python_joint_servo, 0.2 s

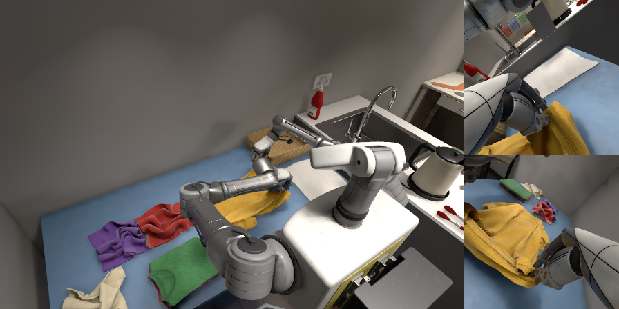R joints 48 43 -35 67 102 -79 -74, 693 -273 102, 0 14 -99, -1 99 14, 0, tips 18 49 132, 25 61 135, 6 58 134, -11 55 131. L joints 67 11 -84 94 57 -38 12, 482 -265 104, 0 -13 -99, -1 99 -13, 0, tips 18 -47 133, 26 -63 135, 6 -61 135, -11 -57 131. Torso joints 796. Base. Camera -120 446 1081, 63 -42 -66, -52 -85 5
right.servo_j([0.840, 0.757, -0.613, 1.162, 1.776, -1.385, -1.285])
right.gripper.move(0.000)
right.move_thumb(0.018, 0.049, 0.132)
right.move_index(0.025, 0.061, 0.135)
right.move_middle(0.006, 0.058, 0.134)
right.move_ring(-0.011, 0.055, 0.131)
left.servo_j([1.177, 0.190, -1.464, 1.640, 0.990, -0.671, 0.214])
left.gripper.move(0.000)
left.move_thumb(0.018, -0.047, 0.133)
left.move_index(0.026, -0.063, 0.135)
left.move_middle(0.006, -0.061, 0.135)
left.move_ring(-0.011, -0.057, 0.131)
torso.move(0.796)
base.move(0.000, 0.000, 0.000)

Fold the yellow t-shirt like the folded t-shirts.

right.servo_j([0.842, 0.758, -0.613, 1.167, 1.776, -1.386, -1.280])
right.move_thumb(0.020, 0.070, 0.122)
right.move_index(0.022, 0.046, 0.129)
right.move_middle(0.006, 0.052, 0.131)
left.servo_j([1.177, 0.196, -1.462, 1.649, 0.989, -0.674, 0.218])
left.move_thumb(0.020, -0.066, 0.124)
left.move_index(0.023, -0.049, 0.129)
left.move_middle(0.006, -0.055, 0.132)
